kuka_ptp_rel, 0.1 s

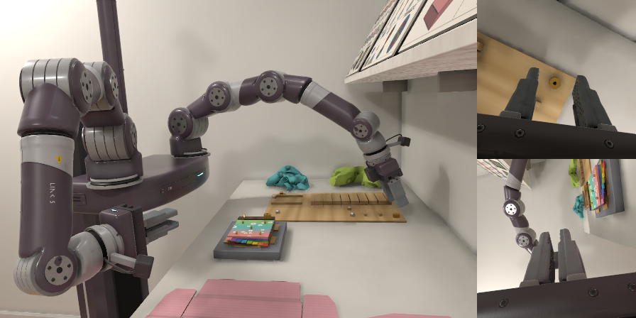R joints 65 45 35 80 -138 -106 -77, 291 -334 147, 26 97 2, 0 2 -100, 12. L joints -5 61 10 52 -19 38 -137, 687 180 58, 36 17 -92, 42 -91 -1, 44. Torso joints 662. Base. Camera 658 -898 356, -36 92 -16, 93 36 -6

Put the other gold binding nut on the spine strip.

L: PTP_REL {A1 0.10, A2 0.21, A3 -0.09, A4 -0.19, A5 0.08, A6 0.04, A7 -0.16}
